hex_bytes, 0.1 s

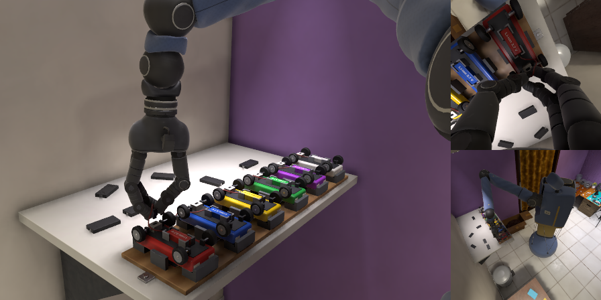R -122 335 679, -5 100 -8, -95 -7 -29, 0, tips 0 -6 174, 15 18 179, -15 3 175. Base. Camera 1231, 1 31 95, 100 -3 0

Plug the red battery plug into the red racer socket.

8637C87FC800800800FFF800800800800800800800800800800800800
